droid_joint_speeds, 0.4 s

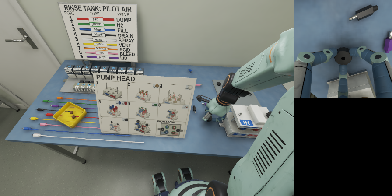R joints 29 10 129 10 32 30, 296 -176 30, 1 0 -100, 39 -92 0, 29, tips 0 -21 146, 19 12 146, -21 12 146. Torso joints 220. Base. Head -10 53. Camera 49 197 610, 59 -10 -80, -17 -98 0

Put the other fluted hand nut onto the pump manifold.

[0.16, -0.30, -0.13, -0.04, 0.46, -1.33, 0.90, 0.000, -0.007, 0.003, 0.011, 0.004, 0.006, -0.008, 0.006, 0.004, 0.000, 0.000, 0.000, 0.000, 0.00, 0.00]
